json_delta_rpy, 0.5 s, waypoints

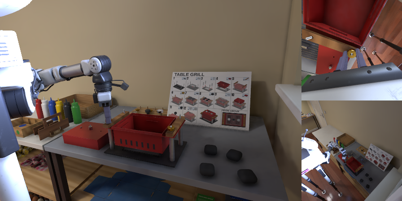R 522 -104 146, 1 -1 -100, -82 -58 -1, 25. Base. Camera -59 -578 423, 87 41 -28, 41 -91 -6

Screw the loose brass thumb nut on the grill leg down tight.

{"arm": {"position": {"x": 0.8, "y": 0.7, "z": -0.9}, "rotation": {"roll": 0.6, "pitch": -0.2, "yaw": -19.7}, "grip": 0.36}}
